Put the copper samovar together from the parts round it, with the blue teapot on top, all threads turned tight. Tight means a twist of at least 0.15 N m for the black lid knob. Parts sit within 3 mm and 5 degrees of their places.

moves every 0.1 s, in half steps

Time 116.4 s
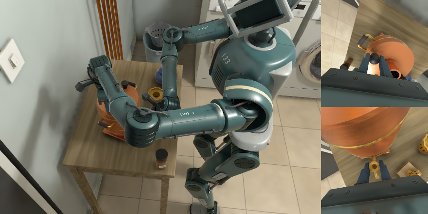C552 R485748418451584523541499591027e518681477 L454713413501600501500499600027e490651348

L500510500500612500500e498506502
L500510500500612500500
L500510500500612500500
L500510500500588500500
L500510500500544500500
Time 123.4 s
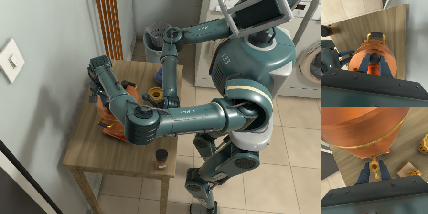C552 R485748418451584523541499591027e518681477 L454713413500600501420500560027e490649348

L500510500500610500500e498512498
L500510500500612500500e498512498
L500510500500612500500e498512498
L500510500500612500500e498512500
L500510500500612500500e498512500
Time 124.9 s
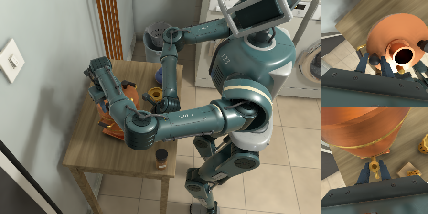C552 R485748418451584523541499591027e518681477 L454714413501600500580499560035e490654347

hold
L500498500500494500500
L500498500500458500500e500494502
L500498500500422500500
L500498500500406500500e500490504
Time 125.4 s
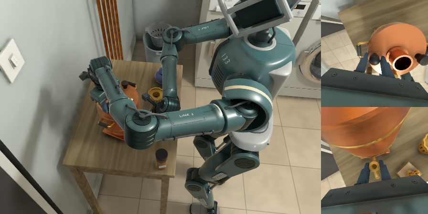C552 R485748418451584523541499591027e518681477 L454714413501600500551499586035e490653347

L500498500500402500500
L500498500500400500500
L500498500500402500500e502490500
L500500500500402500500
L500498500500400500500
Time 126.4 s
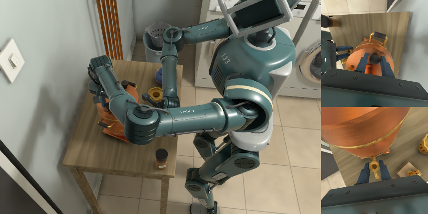C552 R485748418451584523541499591027e518681477 L454713413500600500405500531035e490648348

hold
hold
L500500500500500500496
hold
L500500500500500500496
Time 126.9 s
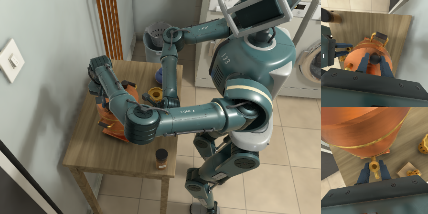C552 R485748418451584523541499591027e518681477 L454713413501600500404500527029e490648348

L500500500500500500496
L500500500500500500496
hold
L500500500500500500496
hold
L500500500500508500500
L500502500500540500500
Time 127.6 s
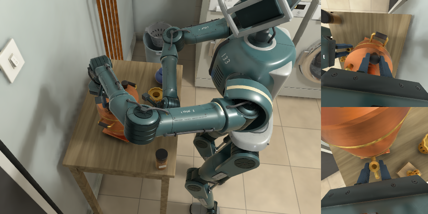C552 R485748418451584523541499591027e518681477 L454713413501600500405500533027e490648348

L500502500500576500500
L500504500500594500500e500504498
L500506500500598500500
L500508500500598500500
L502508498500594498500
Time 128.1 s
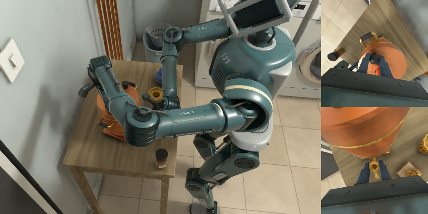C552 R485748418451584523541499591027e518681477 L454713413500600501462499592028e490651348

L502508498500558498500
L504506498498524500500
hold
hold
L502508498500518498500e500496502
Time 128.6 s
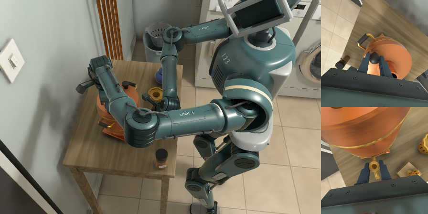C552 R485748418451584523541499591027e518681477 L454714413500600501480499598027e490652348

L502510498500534498500
L502510498500540498500
L502508498498538498500
L502508498498524500500
L502508498500510500500
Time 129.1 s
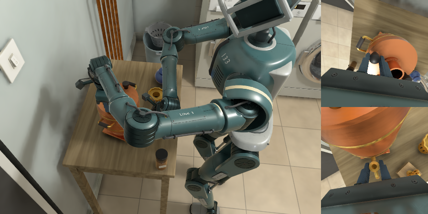C552 R485748418451584523541499591027e518681477 L454714413500600500507500600027e490652348

hold
hold
L502504498500498498500
L502502498500494500500
L504502498500490500500
L504502498500488500500
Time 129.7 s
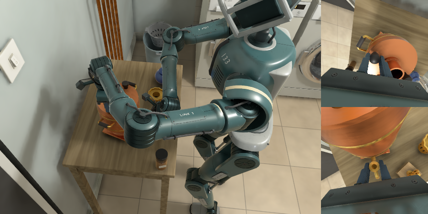C552 R485748418451584523541499591027e518681477 L454714413500600501503499600027e490652347

hold
hold
hold
R500500500500500500515 L500502500500498500517
hold
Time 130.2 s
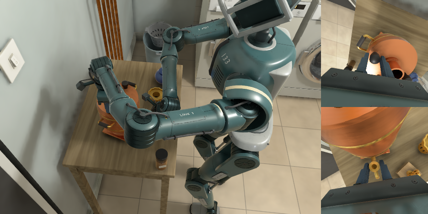C552 R485748418451584523541499591034e518681477 L454714413500600501501499600037e490652347

L500500500
hold
hold
hold
R504488498 L500486500
R508470498 L500472498
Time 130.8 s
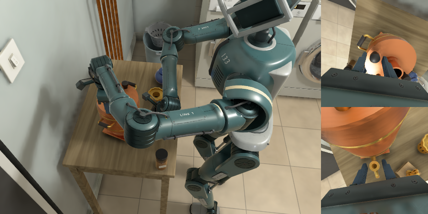C552 R486746418451584523541499591042e517681477 L454712413500600501501499600044e490651347

R520448503500496500500 L502452492500500502500
R532436513500490498519 L507442480500498506500e515470478
R549444537500480496500 L519454453500496514500e528472449
R558460560498470494500 L530476425497494520500
R562478570498464492500 L533490411497494524500
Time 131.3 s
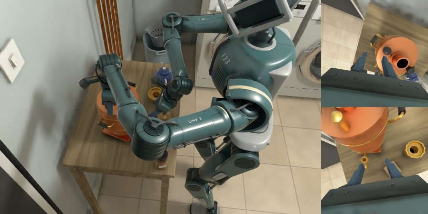C552 R497732427450586513524499597061e516673490 L459701400488599499497500600044e496646336

R560496570500464492500 L533496407497494526500
R554526560500466492500 L535498407497494526500
R543552547500468492500 L535500409497494524500
R529564531500476494500 L535500407499494526500
R516558514500488496500 L535498409499494524500
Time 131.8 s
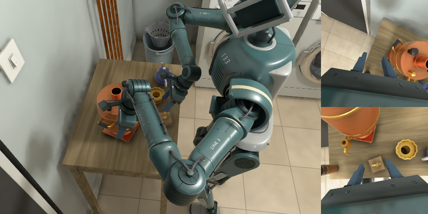C552 R509743440454589499497499600061e522674511 L468701375463593497491500600044e516653310

R506540504500496498500 L531496417497494522500
R502520502 L526498431497494520500
R500508502 L520500449498496514500
Re498494498 L513500464498498508500
L506500484
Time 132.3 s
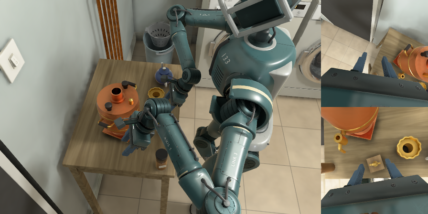C552 R510747440455589499496499600061e523677512 L474700360451587494488500599044e536663298

hold
L500500500500500500500
hold
hold
R496514496
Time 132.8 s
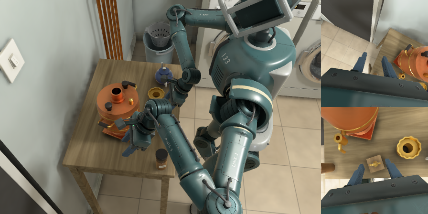C552 R510747440455589499496499600061e523677512 L474700360451587494488500599044e536663298

R494528494500502500500
R496544494
R498554496
R500548498
R500530500
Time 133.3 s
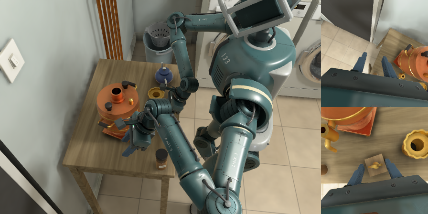C552 R509759439455589500497499600061e523684509 L474700360451587494488500599044e536663298

R500522500
R500516500
R500510500
hold
hold
hold
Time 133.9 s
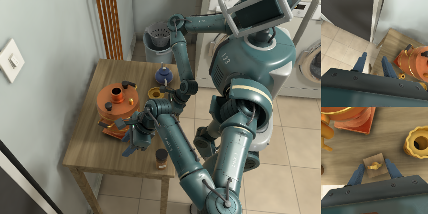C552 R509762439455589499497499600061e524686509 L474700360451587494488500599044e536663298

R500498500500500500493
hold
R500500500500500500493
hold
R500500500500500500493
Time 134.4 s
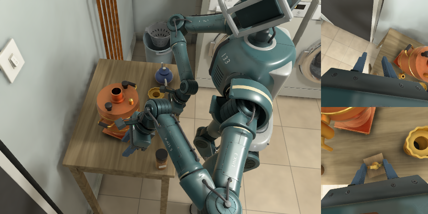C552 R509762439455589499497499600047e524686509 L474700360451587494488500599044e536663298

R500500500
R500500500500500500493
hold
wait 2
R500486500e496488500
R500468500e494478502
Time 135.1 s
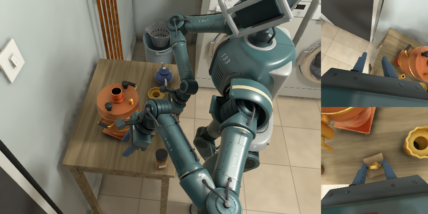C552 R509761439455589499497499600044e524685509 L474700360451587494488500599044e536663298

R498442498500502500500e492466502
R498422496500506500500e490458500
R494408490500514500500e486454488
R487402480500522500500e483456471
R479404467500530500500e479462453
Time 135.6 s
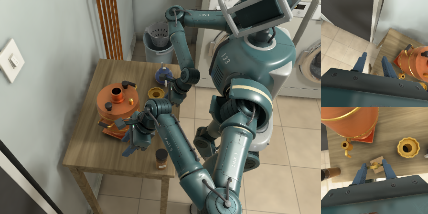C552 R507739436455589504507499600044e520674507 L474700360451587494488500599044e536663298

R469416455500532500500e478466437
R460442437500532500500e480482417
R450468424500532500500e485496403
R450494428500528500500e493506410
R454510441500522502500e498510428
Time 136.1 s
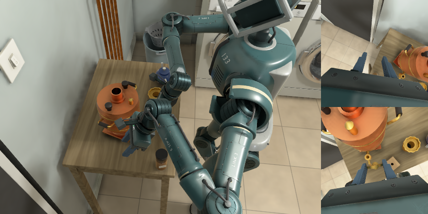C552 R496726420459589517536498593044e516671485 L474700360451587494488500599044e536662298

R467516465500512502500e499504454
R482518489e500508486
R490512502
R494510502
hold
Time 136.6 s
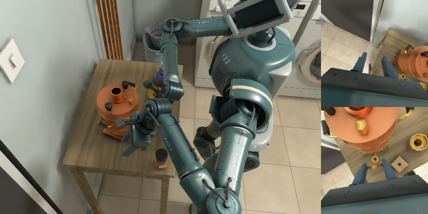C552 R490729416459589520541499591044e516672479 L474700360451587494488500599044e536663298

R498504500
hold
R500500502
hold
hold
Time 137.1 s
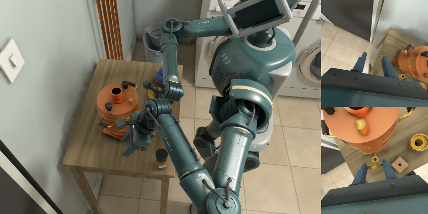C552 R490730416459589520541499591044e516673479 L474700360451587494488500599044e536663298

R490502504
R482506509
R478510511
R482512509498500500500
R488510506
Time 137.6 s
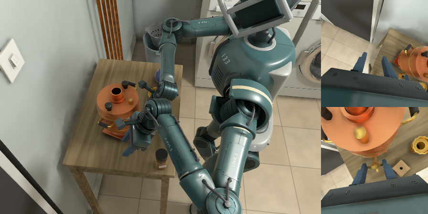C552 R486732418459589519541499591044e516673481 L474700360451587494488500599044e536663298

R496508502
R498508500
R500510500
R500510500
R500510498
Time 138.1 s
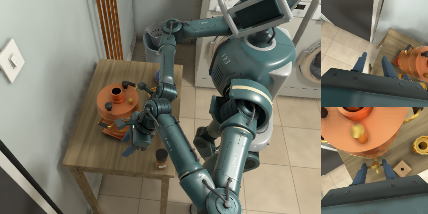C552 R485735418459589519541499591044e516674481 L474700360451587494488500599044e536663298

hold
hold
R502500500
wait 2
R500508500
R500516500
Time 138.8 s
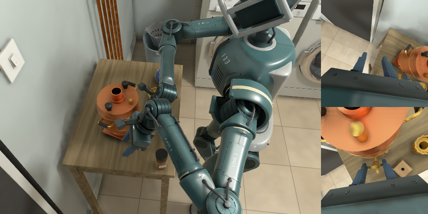C552 R485735418459589519541500591044e516675481 L474700360451587494488500599044e536663298

R500520500
R500524500500500498500
R500526500
R500526500
hold
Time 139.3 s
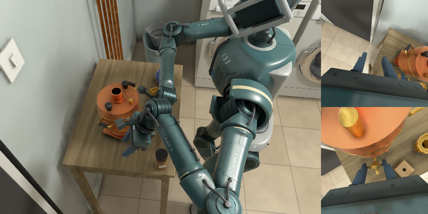C552 R485740418459589519541499591044e517677480 L474700360451587494488500599044e536663298

hold
hold
R500504500
R500498500
R500496500
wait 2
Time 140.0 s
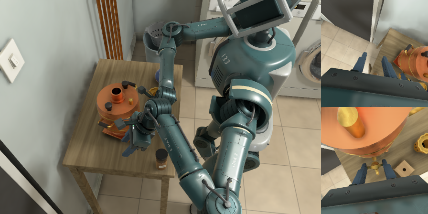C552 R485740418459589519541499591044e517677480 L474700360451587494488500599044e536663298

R500496500500500500513
hold
hold
hold
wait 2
R506488498
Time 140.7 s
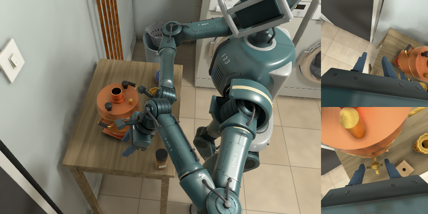C552 R485739418459589519541499591057e517677481 L474700360451587494488500599044e536663298

R514474496
R526456497500498500500
R536446505500494500500
R543454535500484502500
R548474565500474500540
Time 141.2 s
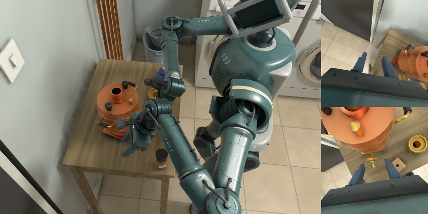C552 R493728420458589516535500594057e516672486 L474700360451587494488500599044e536663298

R550490582500470500540
R547500587500468500540
R541508589502466500500
R535514591502466500500e544484617
R523520591500466500500
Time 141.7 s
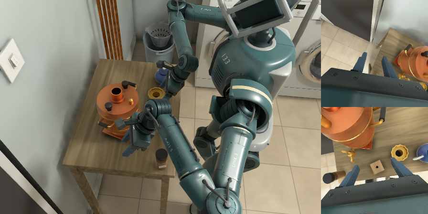C552 R505728443455589503505500600095e524668516 L474700360451587494488500599044e536663298

R511528588500466500500
R494542582500466498500
R478552577502466498500
R466558571502468500500
R464558561500472502500e555504546
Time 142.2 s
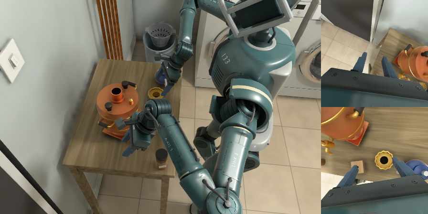C552 R503740465457589488474500596099e544670541 L474700360451587494488500599044e536663298

R475558543500480500500
R485550522500488500500
R494536508
R498518502
hold
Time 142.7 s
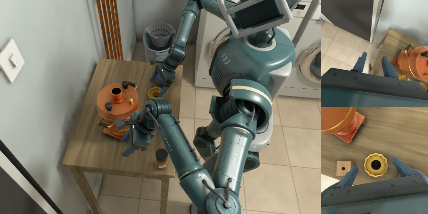C552 R499751472458589483464500593099e549673545 L474700360451587494488500599044e536663298

R500502500
R500500500
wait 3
R500512500
R500524500
R500538498
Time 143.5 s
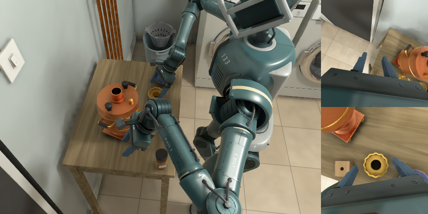C552 R500754472458589484464500593099e548675544 L474700360451587494488500599044e536663298

R500546498e492522490
R500538498
R500524500
R500518500
R500514500
